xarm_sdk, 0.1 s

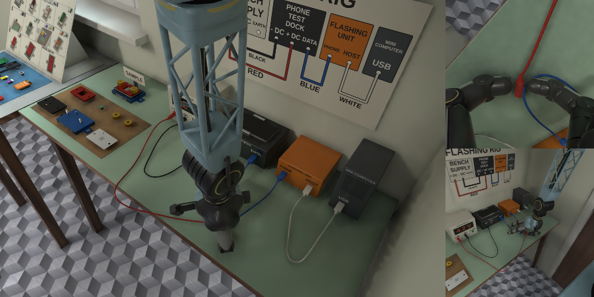R 560 -167 7, 21 8 -97, 58 79 19, 17, tips 0 -21 157, 30 124 157, 0 20 160, -30 125 157. Camera 248 -457 676, 52 50 -69, 71 -70 3
arm.set_servo_cartesian([560.4, -167.2, 7.1, 169.0, 6.8, 142.7])
arm.set_gripper_position(97)
arm.move_thumb(0.0, -21.1, 157.2)
arm.move_index(30.3, 124.3, 157.0)
arm.move_middle(0.0, 19.6, 159.9)
arm.move_ring(-30.3, 124.6, 156.8)

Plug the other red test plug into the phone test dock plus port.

arm.set_servo_cartesian([560.2, -166.7, 6.2, 168.9, 6.8, 142.6])
arm.set_gripper_position(52)
arm.move_thumb(0.0, -17.1, 157.7)
arm.move_index(30.3, 124.4, 156.9)
arm.move_middle(0.0, 14.6, 159.9)
arm.move_ring(-30.3, 124.4, 156.7)
